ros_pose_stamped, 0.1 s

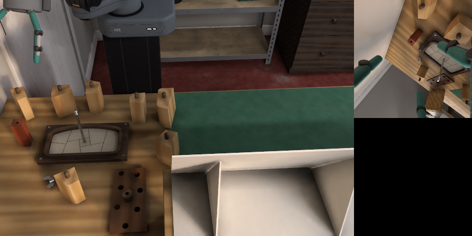R 504 -253 1105, 56 -13 -82, -80 17 -58, 128. Base. Camera 1332 154 1718, -69 3 -73, 4 100 -1
pose: {position: {x: 0.5042, y: -0.2525, z: 1.1048}, orientation: {x: -0.600, y: 0.741, z: -0.236, w: 0.187}}
gripper: {position: 0.1280}
base: {forward: 0.0000, left: 0.0000, turn_left: 0.000}

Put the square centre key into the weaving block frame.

pose: {position: {x: 0.5043, y: -0.2526, z: 1.0979}, orientation: {x: -0.600, y: 0.741, z: -0.237, w: 0.187}}
base: {forward: 0.0000, left: 0.0002, turn_left: 0.000}
